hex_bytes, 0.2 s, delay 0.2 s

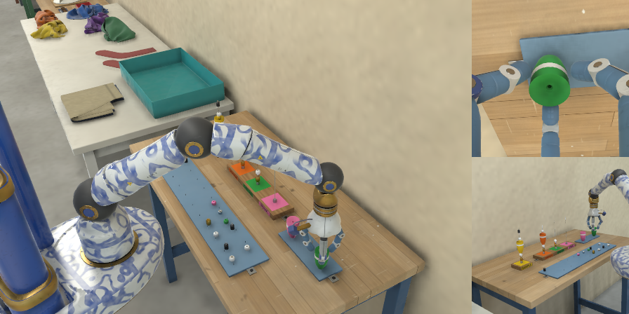R 185 908 853, 0 100 0, 13 0 99, 44, tips 0 -29 147, 26 15 147, -26 15 146. Base. Camera 979, -3 57 82, 100 5 0

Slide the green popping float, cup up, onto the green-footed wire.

800800800800800800CAD8008288007E47E480081C7EB800800800800
